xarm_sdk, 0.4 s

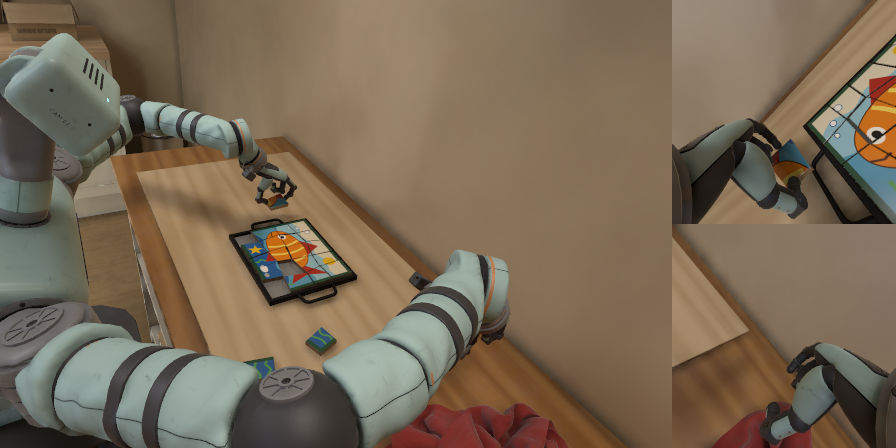R 653 -361 125, 0 1 -100, 100 10 0, 29, tips 13 11 91, 13 68 91, 5 37 62. L 580 237 67, 0 0 -100, -100 -4 0, 28, tips 13 -12 91, 13 -68 91, 6 -38 53. Base. Camera 190 -632 627, 47 70 -54, 86 -50 10
right.set_servo_cartesian([652.7, -361.0, 124.5, 179.8, -0.3, 95.6])
right.set_gripper_position(309)
right.move_thumb(13.1, 10.7, 91.0)
right.move_index(13.1, 68.4, 91.4)
right.move_middle(5.3, 36.8, 62.3)
left.set_servo_cartesian([580.3, 236.9, 66.5, -180.0, 0.3, -87.5])
left.set_gripper_position(292)
left.move_thumb(13.2, -12.4, 91.0)
left.move_index(13.4, -67.7, 91.4)
left.move_middle(5.6, -37.5, 53.3)
base.move(0.0, 0.0, 0.0)

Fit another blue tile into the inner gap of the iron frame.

right.set_servo_cartesian([652.7, -360.7, 124.3, 179.7, -0.3, 95.5])
right.set_gripper_position(316)
right.move_thumb(13.0, 10.5, 91.0)
right.move_index(13.0, 68.7, 91.4)
right.move_middle(5.3, 36.8, 62.4)
left.set_servo_cartesian([565.9, 181.0, 66.9, -179.8, -0.3, -115.4])
left.set_gripper_position(131)
left.move_thumb(13.3, -19.4, 89.8)
left.move_index(14.2, -60.8, 89.6)
left.move_middle(5.6, -37.6, 53.2)
base.move(-0.1, 0.1, 0.0)
